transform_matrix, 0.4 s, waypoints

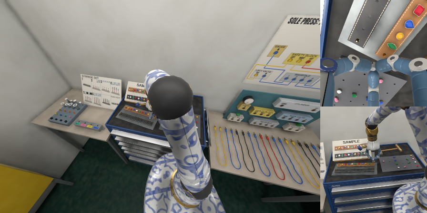R 462 103 1031, 0 -1 -100, 86 -50 0, 8, tips 0 -12 133, 10 6 132, -11 6 133. Base. Camera 18 138 1605, 66 -11 -74, -17 -99 0
matrix: 0.504 0.864 -0.004 0.462 0.864 -0.504 -0.006 0.103 -0.007 0.000 -1.000 1.031; gripper: 0.008; thumb: 0.000 -0.012 0.133; index: 0.010 0.006 0.132; middle: -0.011 0.006 0.133
base: 0.000 0.000 0.000

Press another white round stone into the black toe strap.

matrix: 0.504 0.864 0.000 0.518 0.864 -0.504 0.001 0.255 0.000 -0.001 -1.000 1.032; gripper: 0.000; thumb: 0.000 -0.010 0.131; index: 0.005 0.003 0.129; middle: -0.006 0.003 0.130
